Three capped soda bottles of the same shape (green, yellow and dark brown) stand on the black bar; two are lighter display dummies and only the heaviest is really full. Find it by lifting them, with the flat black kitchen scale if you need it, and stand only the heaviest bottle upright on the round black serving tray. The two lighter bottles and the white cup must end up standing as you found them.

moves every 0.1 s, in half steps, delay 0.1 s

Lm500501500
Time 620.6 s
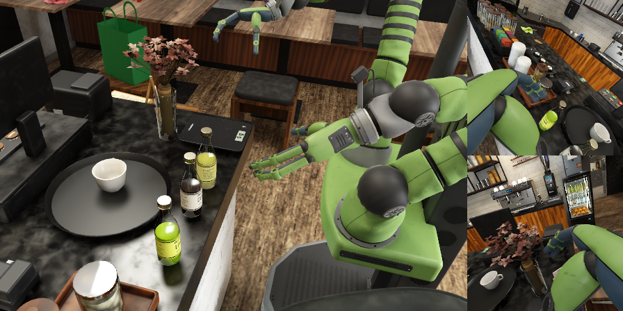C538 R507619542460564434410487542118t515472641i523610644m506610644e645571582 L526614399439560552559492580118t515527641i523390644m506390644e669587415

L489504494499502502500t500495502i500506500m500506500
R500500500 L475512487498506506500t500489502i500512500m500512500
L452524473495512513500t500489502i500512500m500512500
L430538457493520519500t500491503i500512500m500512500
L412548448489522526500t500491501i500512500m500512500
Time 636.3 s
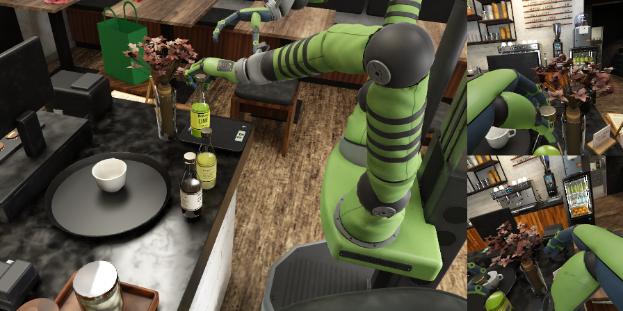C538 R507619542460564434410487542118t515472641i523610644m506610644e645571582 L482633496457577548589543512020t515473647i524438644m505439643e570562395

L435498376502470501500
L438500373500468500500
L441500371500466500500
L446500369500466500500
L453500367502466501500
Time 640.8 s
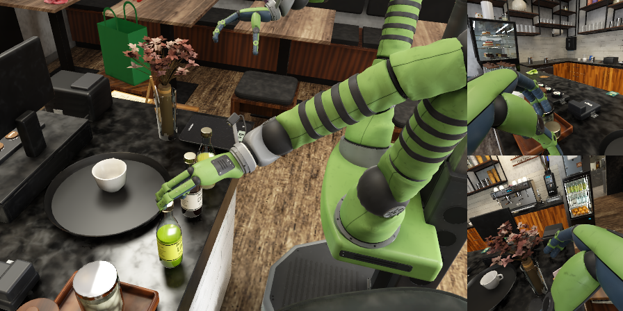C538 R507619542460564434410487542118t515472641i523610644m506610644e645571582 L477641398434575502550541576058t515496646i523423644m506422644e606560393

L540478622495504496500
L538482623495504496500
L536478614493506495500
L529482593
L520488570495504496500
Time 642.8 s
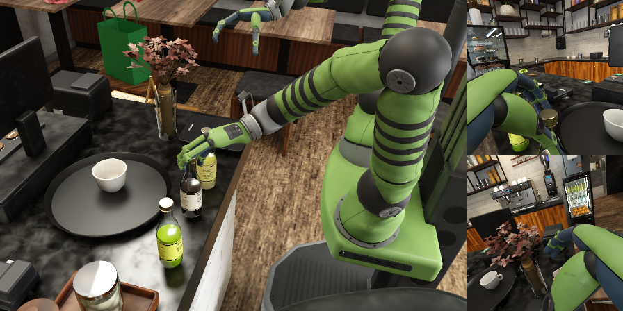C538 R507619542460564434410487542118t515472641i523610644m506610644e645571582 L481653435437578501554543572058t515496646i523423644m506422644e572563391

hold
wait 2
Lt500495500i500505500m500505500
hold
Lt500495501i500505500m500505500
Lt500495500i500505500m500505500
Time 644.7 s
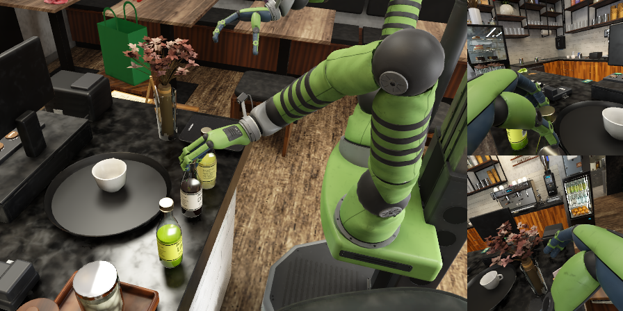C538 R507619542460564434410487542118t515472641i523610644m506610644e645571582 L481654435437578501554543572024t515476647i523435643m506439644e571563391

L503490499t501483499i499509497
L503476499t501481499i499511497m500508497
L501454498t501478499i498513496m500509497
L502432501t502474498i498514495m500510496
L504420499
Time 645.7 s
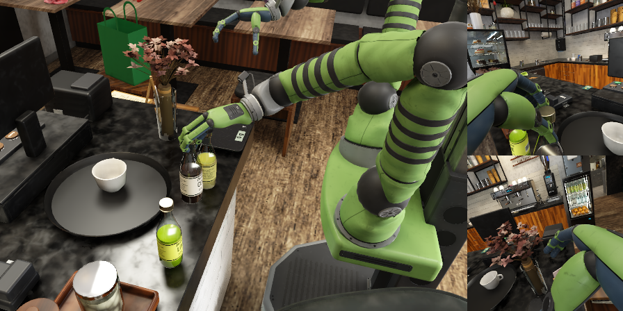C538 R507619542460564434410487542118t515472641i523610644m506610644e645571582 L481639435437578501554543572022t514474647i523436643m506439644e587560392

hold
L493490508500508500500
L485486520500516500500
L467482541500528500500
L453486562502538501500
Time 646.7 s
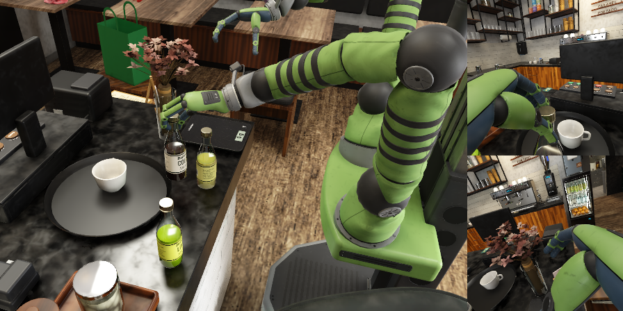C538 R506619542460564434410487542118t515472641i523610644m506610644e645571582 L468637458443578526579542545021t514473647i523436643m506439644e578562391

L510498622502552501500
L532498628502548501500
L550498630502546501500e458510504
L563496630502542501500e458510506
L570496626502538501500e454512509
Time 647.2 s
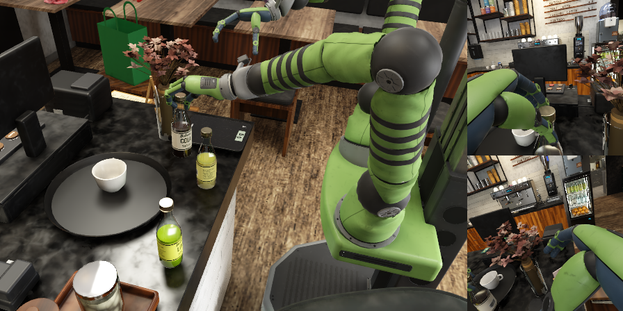C538 R507619542460564434410487542118t515472641i523610644m506610644e645571582 L473637482454578542589542520021t514473647i523436643m506439644e571563392

L577496626504534501500e452512517
L579496625504530501500e447514526
L581502621503528499500
L578510616502526501500
L574520604503524499500
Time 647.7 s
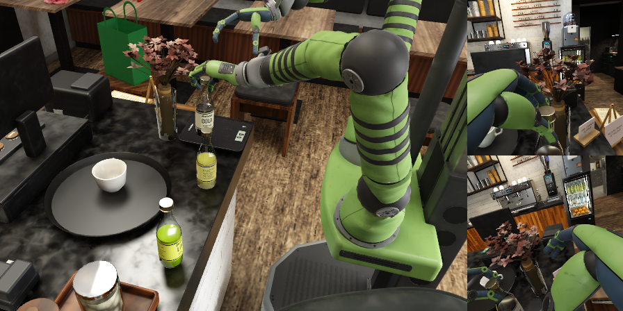C538 R507619542460564434410487542118t515472641i523610644m506610644e645571582 L489638510465577553591542499021t514473647i523436643m506439644e557566397

L564530590502520501500
L549540566502514501500
L535546546502510501500
L521540524
L511530510
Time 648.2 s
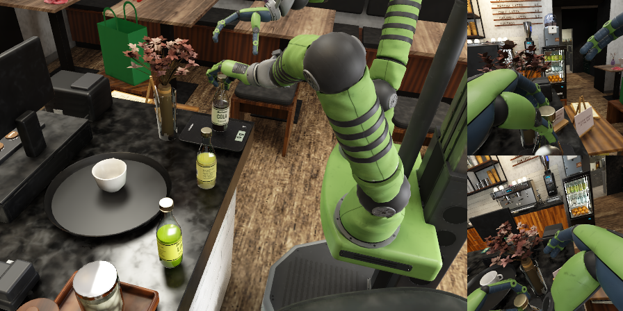C538 R507619542460564434410487542118t515472641i523610644m506610644e645571582 L499646524470576557590542490021t514473647i523436643m506439644e547570404

L506516502
L504508499
hold
L503496499500500500500
L501496496
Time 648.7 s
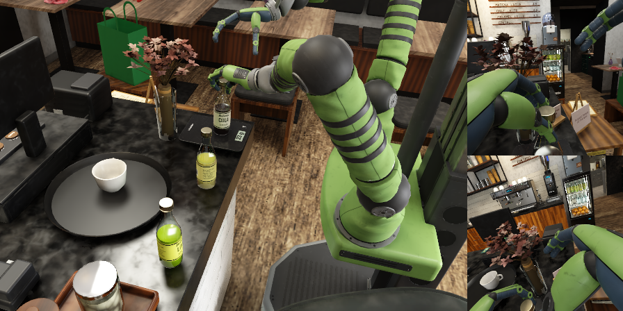C538 R507619542460564434410487542118t515472641i523610644m506610644e645571582 L500649525471576558590542490021t514473647i523436643m506439644e542572406

hold
L501498498t501488499i499506498m500505498
Lt499500500i500501500m500501500
Lt500501500i500499500m500499500
Lt500502500i500499500m500499500
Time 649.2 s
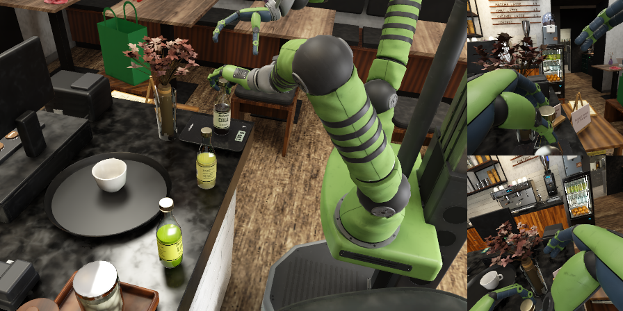C538 R507619542460564434410487542118t515472641i523610644m506610644e645571582 L499649525471576558590542490024t514475647i523435644m506438644e542573406

Lt501501501i500498500m500498500
Lt500502501i500498500m500497500
Lt501512500i500491500m500491500
Lt501520498i500486500m500488500
Lt501516498i500490500
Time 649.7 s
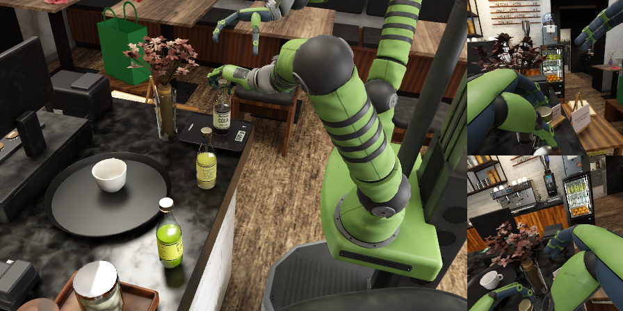C538 R507619542460564434410487542118t515472641i523610644m506610644e645571582 L500649525471576558590542490045t515487647i523426644m506429644e542572406

Li500497500
Lt500501499i500503500
hold
hold
hold
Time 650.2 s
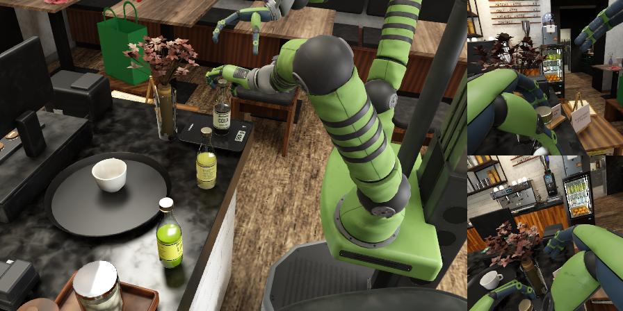C538 R507619542460564434410487542118t515472641i523610644m506610644e645571582 L500649525471576558590542490055t515494646i523424644m506424644e542572406

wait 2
L501498496
L501498496497500501500
L500498494
L500496494495500502500
L500496494497500503500
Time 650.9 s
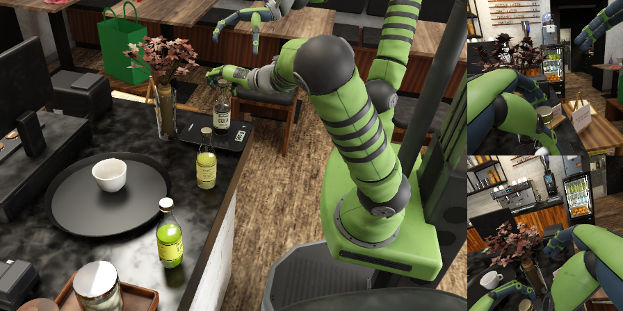C538 R507619542460564434410487542118t515472641i523610644m506610644e645571582 L499649525471577557590542489055t515493646i523424644m506424644e543572406

L501498496497500503500
hold
hold
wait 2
L501498498t500495501i500505500m500506500
L499498496
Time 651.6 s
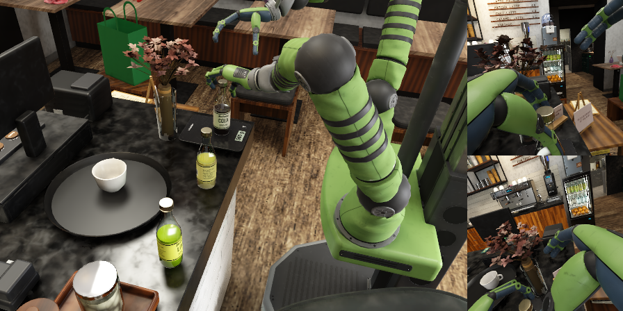C538 R507619542460564434410487542118t515472641i523610644m506610644e645571582 L499649525470577555589543489053t515493646i523425644m506425644e543572406

Li500505500m500506500
Lt500496500i500505500m500506500
Li500505500m501506500
Lt499497500i500505500m501506500
Lt499496500i500505500m500506500
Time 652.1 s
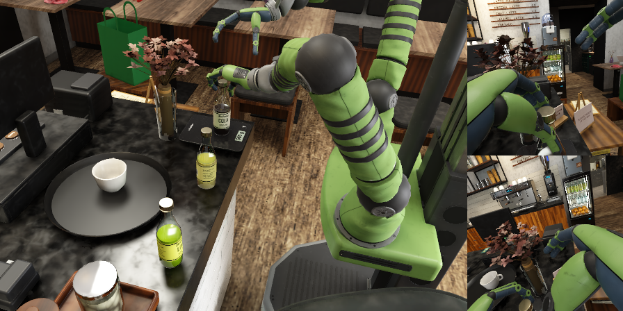C538 R507619542460564434410487542118t515472641i523610644m506610644e645571582 L499649524470577555589543489038t515486647i523433644m506435644e543572406

Lt500496500i500505500m500506500
Lt500496500i500500499m500506500
Lt500495500i500498500m500506500
Lt500495500m500501499
Lt500499500i500501500m500502499
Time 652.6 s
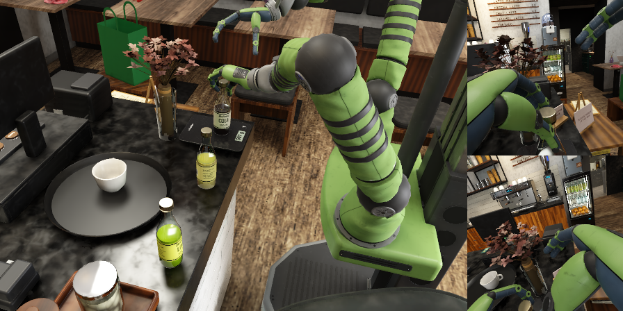C538 R507619542460564434410487542118t515472641i523610644m506610644e645571582 L499649524470577555589543489029t515481647i523434644m506441645e543572406

Lt501491501i499507498m500505497
L503496499t501481500i499513496m499510496
L503484499t501473499i498516495m499512495e505498493
L501466498t501482500i499510497m500509496
L501442498i499508497
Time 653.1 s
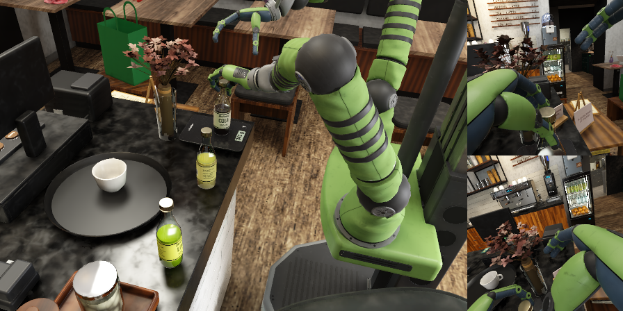C538 R507619542460564434410487542118t515472641i523610644m506610644e645571582 L499648524470578555590543489023t514478647i522439643m506442644e544572405

L503424499t502480499i499510496m500509496
L505418498t502477499i499511496m499510496
L503430497t502475498i499512495m499511495
L503452497
hold
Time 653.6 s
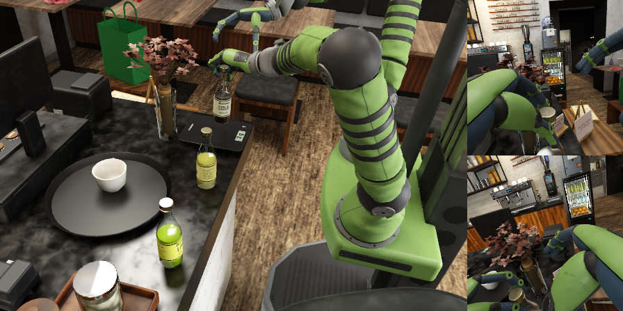C538 R507619542460564434410487542118t515472641i523610644m506610644e645571582 L499636524470577555589543489022t515477647i523439643m505442644e552568403

hold
hold
hold
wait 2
L491492482500494500500
L480488466499486502500
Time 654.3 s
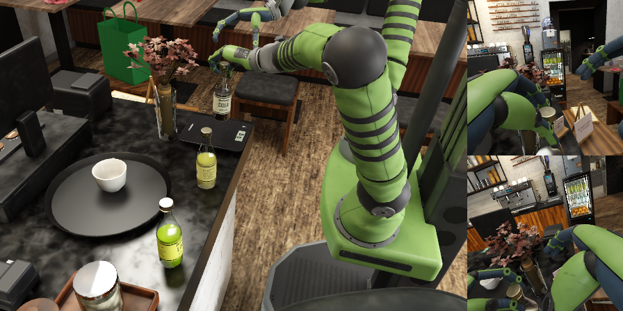C538 R507619542460564434410487542118t515472641i523610644m506610644e645571582 L499634524470577556589543489022t515477647i523439643m505441644e554567402

L461488436501476503500
L446490413501470503500
L435494395502466501500
L428498384500462500500
L428500379500460500500
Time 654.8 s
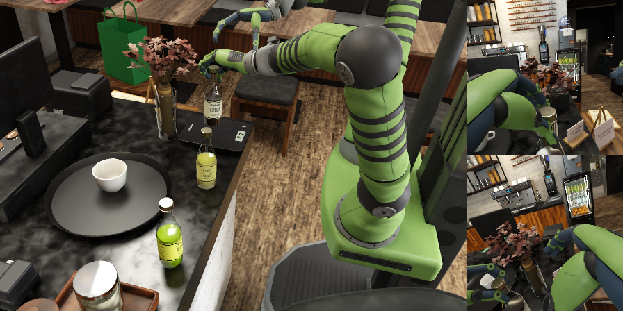C538 R507619542460564434410487542118t515472641i523610644m506610644e645571582 L490633512461577551590544502022t515477647i523439643m505441644e560565399

L426500377499460502500
L431500376499458502500
L434500373499456502500
L442500374500454500500t501477499i498512496
L451500373499452502500
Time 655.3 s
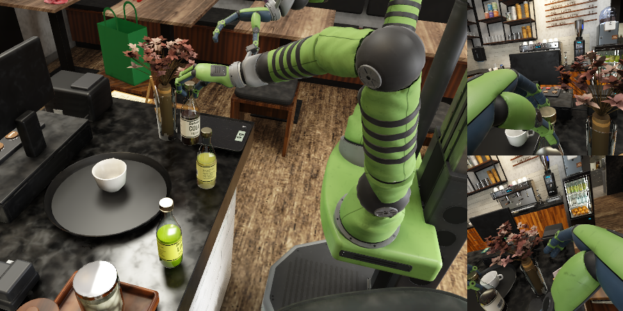C538 R507619542460564434410487542118t515472641i523610644m506610644e645571582 L473634484447577537585544530022t515477647i523439643m505441644e567563394

L468502374501450503500
L486506376501450503500
L510510379502450501500
L531516382500450500500
L548526386500452500500
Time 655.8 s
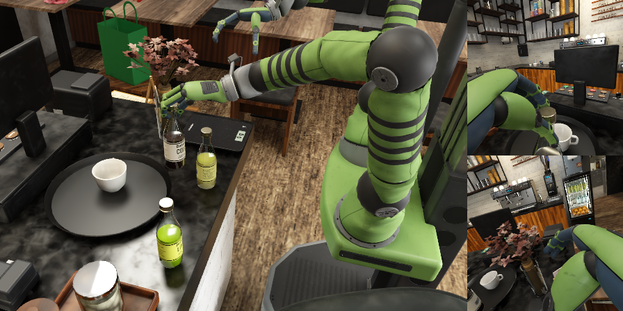C538 R507619542461564434410487542118t515472641i523610644m506610644e645571582 L468635461438576520571544555021t515476647i523439643m505441644e570563393

L561538392500456500500
L559550408500462500500
L553558427500470500500
L540562452500480500500
L527560471500488500500e455512497
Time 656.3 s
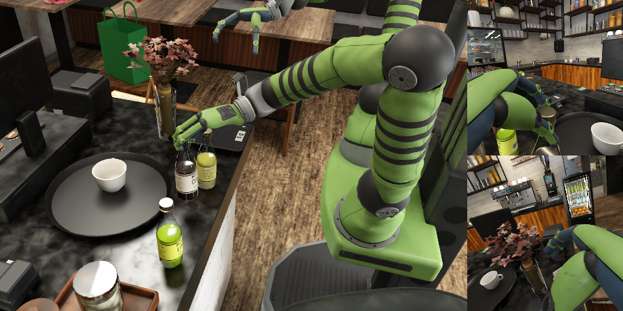C538 R507619542460564434410487542118t515472641i523610644m506610644e645571582 L478645438434576501551543574021t515476648i523439643m505441644e574562392

L516548484e454514499
L510534491500496500500e461512497
L506518496e477508500
Le489504500
hold
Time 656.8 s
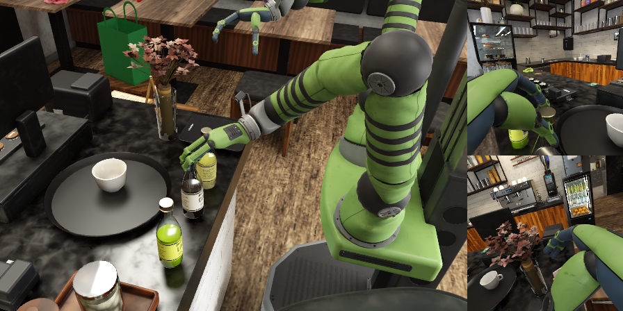C538 R506619542460564434410487542118t515472641i523610644m506610644e645571582 L481653435434575498548543576021t515476648i523439643m505441644e567564392

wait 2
L503502499t500489500i499506498m500506498
Lt499500500i500501500m500501500
Lt500501500i500499500m500499500
Lt500502500i500499500m500498500
Lt500502500i500498500m500498500
Lt500503500i500498500m500498500
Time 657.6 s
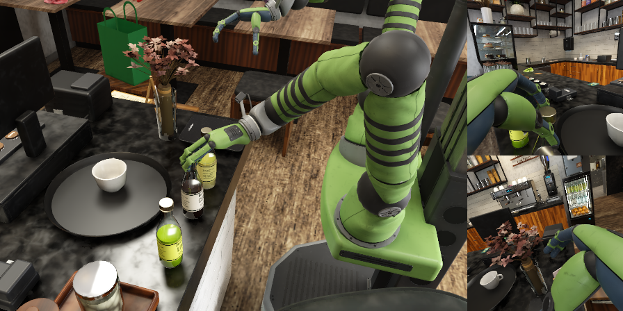C538 R507619542460564434410487542118t515472641i523610644m506610644e645571582 L481654435434575498548543576025t515478648i523436644m505439644e567564392

Lt500510499i500491499m500489499
Lt500516499i500486500m500486499
Lt500514498m501483498
Li500495501m501491500
Lt500504499m501498500
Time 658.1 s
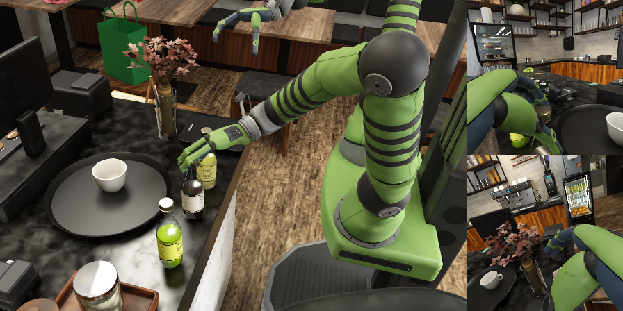C538 R507619542460564434410487542118t515472641i523610644m506610644e645571582 L481654435434576498548543576054t515492647i523423644m506424643e566564392

Li500501500
L504488495t500501500m500502500
L512472489
L524446485500502500500
L539418486500506500500
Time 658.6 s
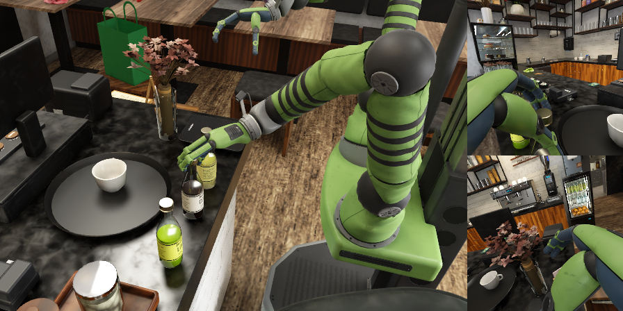C538 R506619542461564434410487542118t515472641i523610644m506610644e645571582 L482651434435576498548543576059t515496646i523423644m506422643e572563391

L547410510500510500500
L550424551499518497500
L544446585497526497500
L540462599498534495500
L532474592498534495500
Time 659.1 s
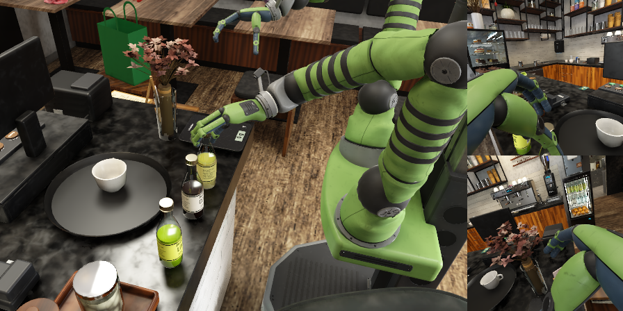C538 R507619542460564434410487542118t515472641i523610644m506610644e645571582 L490638442435576504556544570059t515496646i523423644m506422643e591560392

L523484574497528497500
L514492551499520497500
hold
hold
hold
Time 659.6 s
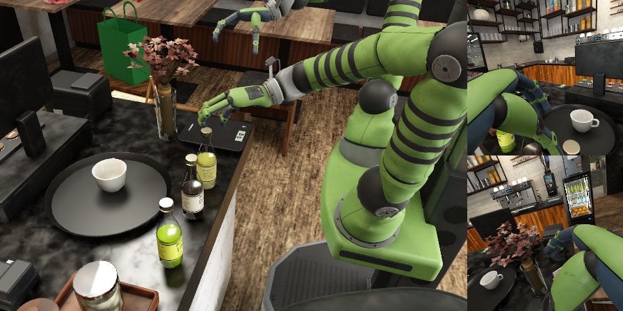C538 R507619542460564434410487542118t515472641i523610644m506610644e645571582 L494635455439578514568543560059t515496646i523423644m506422643e592560392

hold
L497516503
L492534510
L488558521
L485572531
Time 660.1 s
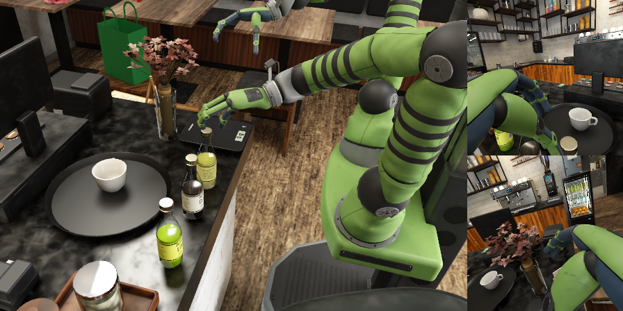C538 R507619542460564434410487542118t515472641i523610644m506610644e645571582 L493639457439578514568543560059t515496646i523423644m506422643e586560392

L484574533
L485568531
L490554524
L493540519
hold
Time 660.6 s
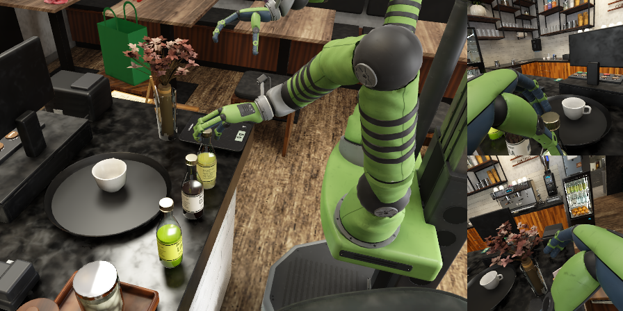C538 R506619542460564434410487542118t515472641i523610644m506610644e645571582 L490652462439578514568543560059t515496646i523423644m506422643e565564396

L499510504
hold
hold
hold
Lt500495500i500505500m500505500
hold
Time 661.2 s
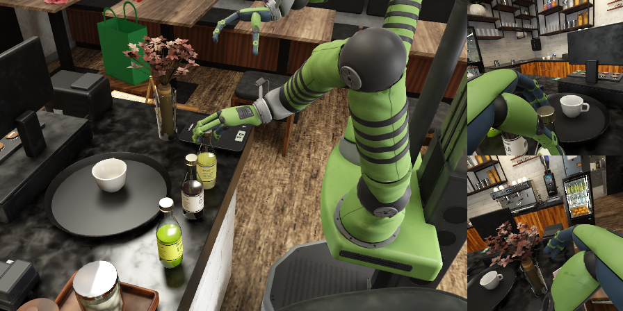C538 R507619542460564434410487542118t515472641i523610644m506610644e645571582 L489654463439578514568543560057t515495646i523424644m506423643e560565397

Li500505500m500505500
Lt500495500i500505500m500505500
Lt500495500i500505500m500505500
Lt500495500i500505500m500505500
Lt500495500i500505500m500505500
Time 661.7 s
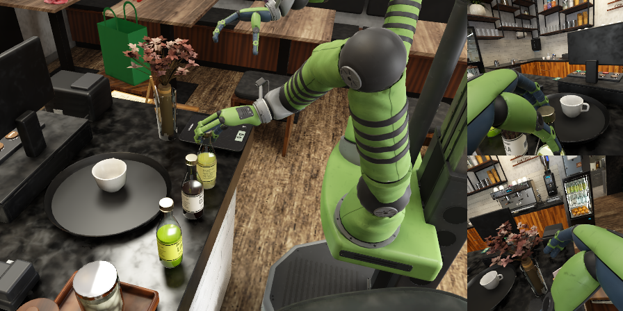C538 R507619542460564434410487542118t515472641i523610644m506610644e645571582 L489654463439578514568543560040t515486646i523432644m506431643e560565397

Lt500495500i500505500m500505500
Lt499495500i500505500m500505500
Lt499495500i500500499m500505500
Lt500495500i500499500m500505500
Lt500499500i500501500m500499500
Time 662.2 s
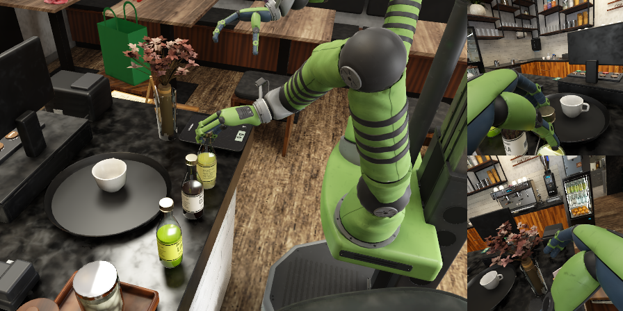C538 R507619542460564434410487542118t515472641i523610644m506610644e645571582 L489654463439578514568543560028t515479647i523435644m506438644e560565397

Lt501491500i499509498m500502498
Lt501481500i498515496m500505497
L503498499t501480500m500507498
Lt501480500m500507498
L503490499t501479499i498514495m499508498
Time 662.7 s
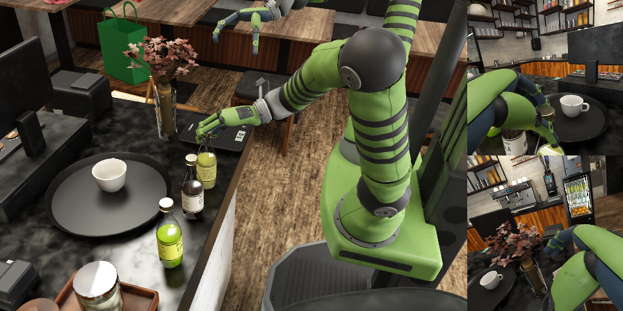C538 R507619542460564434410487542118t515472641i523610644m506610644e645571582 L489654463439578514568542560023t515476647i523438644m506438643e560565397

L503476499t501476499i498516495m499509497
L503454499t501473498i498517494
L503430499
L504422499t504473497
L505422498m500509496
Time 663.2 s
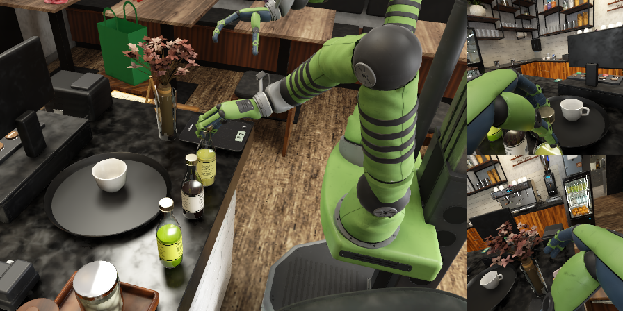C538 R507619542461564434410487542118t515472641i523610644m506610644e645571582 L489648463439578514568542560021t513475647i523439644m505439644e565564396

L504440499499502502500
L503460499
hold
hold
hold
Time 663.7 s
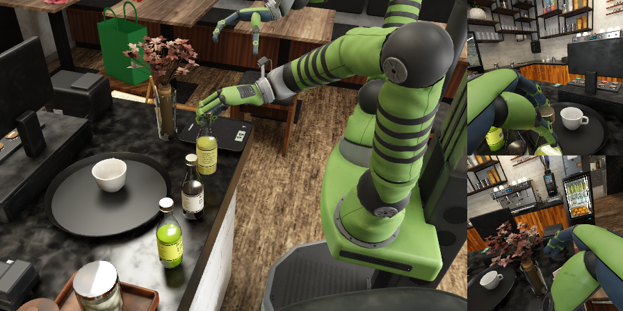C538 R507619542460564434410487542118t515472641i523610644m506610644e645571582 L489639463439578514568543559021t514475647i523439644m505439643e575561394

hold
L487488489500504500500
L467480478500508500500
L433476460502516501500
L407480444502520501500
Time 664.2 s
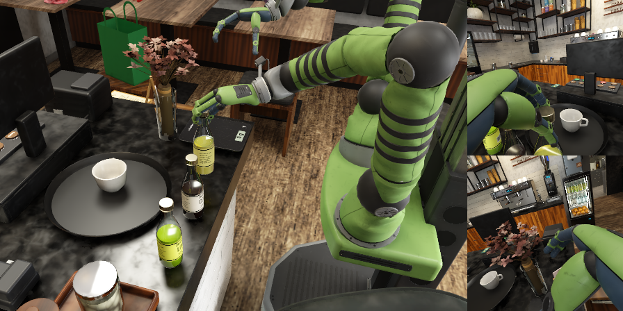C538 R507619542460564434410487542118t515472641i523610644m506610644e645571582 L484637461439578517570543557021t514475647i523439644m505439643e579561393

L387486429502524501500
L378494419502526501500
L375500416501524503500
L374506418501522503500
L375514422501518503500
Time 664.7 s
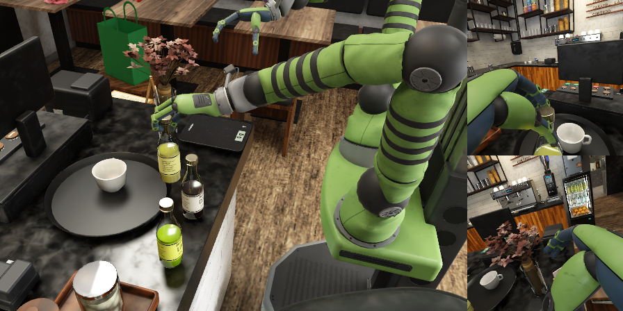C538 R507619542460564434410487542118t515472641i523610644m506610644e645571582 L460637447443577527579542545021t514475647i523439644m505439643e579562390

L376524429502516501500
L391536443502512501500
L410548456502510501500
L438556470e424538474
L462558482502504501500e436534476
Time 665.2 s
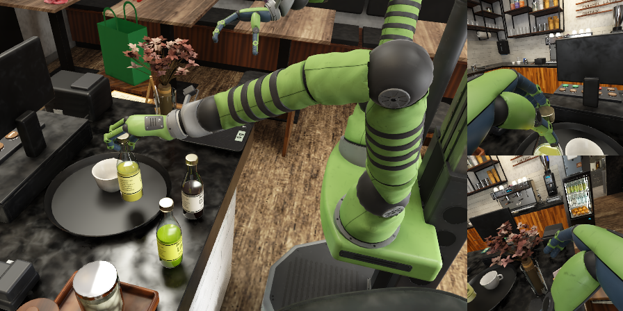C538 R506619542460564434410487542118t515472641i523610644m506610644e645571582 L439645436446577533583541538021t514474647i523439644m505439643e563567386

L482546490e454528480
L493532495504502501500e470518489
L501516498
L502506501501500503500
hold
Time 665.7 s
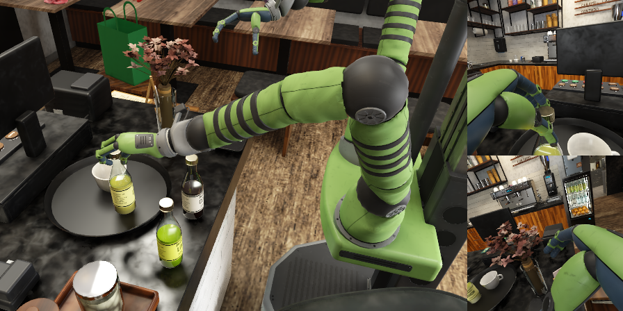C538 R507619542460564434410487542118t515472641i523610644m506610644e645571582 L436652435446576535583541538021t514474647i523439644m505439643e557571383

hold
hold
hold
L503500499t502488499i499509497m500505498
Lt500501500i500501500m500501500
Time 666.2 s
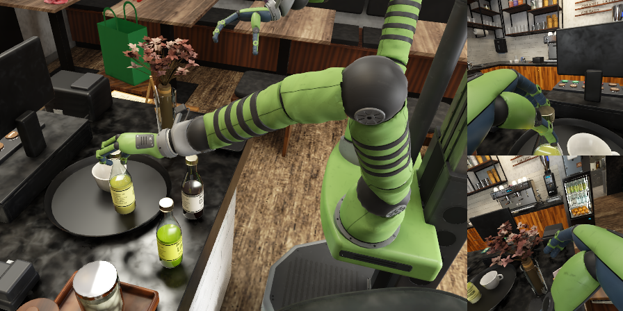C538 R507619542460564434410487542118t515472641i523610644m506610644e645571582 L436653435445576535583542538021t514474647i523438644m505439643e557571383

Li500499500m500499500
Lt500501501i500499500m500498500
L502500501t500501501i500498500m500498500
Lt500502500i500497500m500498500
Lt500512499i499492500m500491500
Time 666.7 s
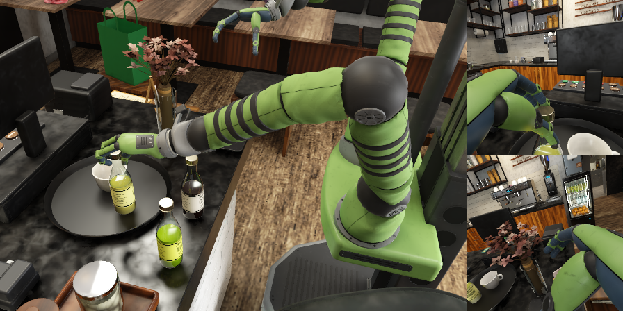C538 R506619542460564434410487542118t515472641i523610644m506610644e645571582 L436653435445576535583542538027t514478648i524436644m505436644e557571383

Lt500519498i500488500m500487500
Lt501523497i500486499m501485500
Lt500512498i500491499m501492500
hold
Lt500499500
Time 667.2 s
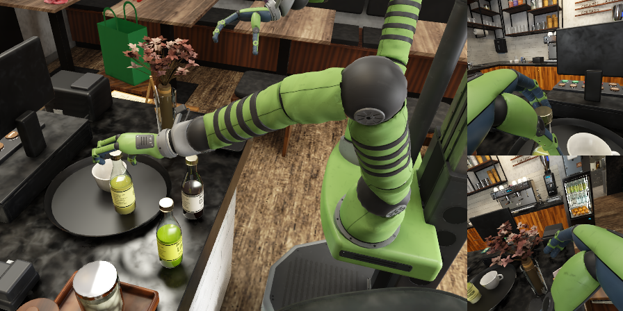C538 R507619542460564434410487542118t515472641i523610644m506610644e645571582 L436653435445576535583542538064t515499645i523420644m506420644e557571383

L504490495t500499500
L505476487
L512452472
L523428459
L544414452
